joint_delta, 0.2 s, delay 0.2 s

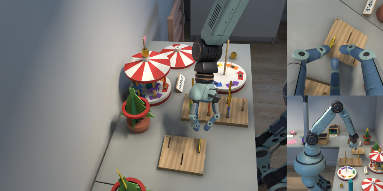R joints 7 30 123 76 37 -56, 434 90 105, 20 55 -81, 94 -34 0, 23, tips 0 -20 147, 16 9 147, -17 10 146. Torso joints 282. Base. Camera 591 633 832, 2 -71 -71, -99 10 -12

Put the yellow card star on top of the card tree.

R492525491525491475501t500500500i501500500m500501500
